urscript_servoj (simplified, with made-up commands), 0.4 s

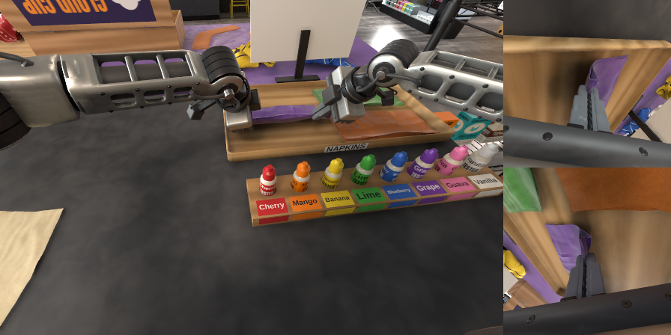R joints 78 58 -81 97 -105 54 -53, 570 -248 44, 53 26 -81, -84 1 -54, 2. L joints 90 10 -97 80 -117 59 -15, 571 -63 45, 53 -26 -81, 84 -1 55, 3. Torso joints 296. Base. Head -8 48. Camera 118 -11 367, 66 -9 -74, -14 -99 0
right: servoj([1.3665, 1.0114, -1.4176, 1.6852, -1.8288, 0.9503, -0.9289])
right: rq_move(250)
left: servoj([1.5762, 0.1712, -1.6961, 1.4040, -2.0461, 1.0301, -0.2547])
left: rq_move(249)
set_torso([0.296])
set_base([0.000, 0.000, 0.0000])
set_head([-0.1382, 0.8373])

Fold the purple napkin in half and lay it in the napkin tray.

right: servoj([1.3427, 1.0570, -1.4255, 1.7672, -1.8612, 0.9439, -0.8806])
right: rq_move(255)
left: servoj([1.5630, 0.1962, -1.7093, 1.4914, -2.0844, 1.0466, -0.1820])
left: rq_move(242)
set_head([-0.1407, 0.8353])
